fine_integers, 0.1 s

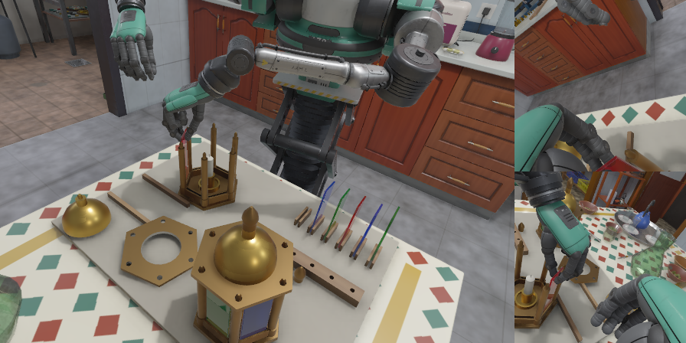R 453 -312 245, -2 27 -96, 89 44 10, 30, tips 15 24 124, 21 69 126, 4 69 125, -12 70 122, -28 72 109. L 531 -166 161, 3 -5 -100, -32 95 -5, 0, tips 14 -39 124, 23 -54 125, 6 -53 125, -10 -43 56, -22 -42 51. Base. Camera 1015 194 515, -75 -28 -60, -41 91 10
45300,-31169,24544,-15537,-25235,-3255,3019,1505,2411,12408,2099,6931,12568,411,6929,12533,-1240,7014,12173,-2761,7197,10935,53055,-16596,16119,-5110,30798,-780,0,1445,-3934,12380,2282,-5360,12474,646,-5265,12505,-1038,-4331,5557,-2208,-4198,5072,0,0,0

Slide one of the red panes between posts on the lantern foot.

45299,-31170,24545,-15538,-25235,-3255,2974,1510,2474,12429,2097,6940,12571,409,6921,12536,-1244,7054,12178,-2758,7193,10937,53049,-16652,15455,-5108,30796,-772,0,1368,-5356,11869,2152,-4711,12217,553,-4384,12025,-1013,-4273,5563,-2151,-4153,5110,12,4,0
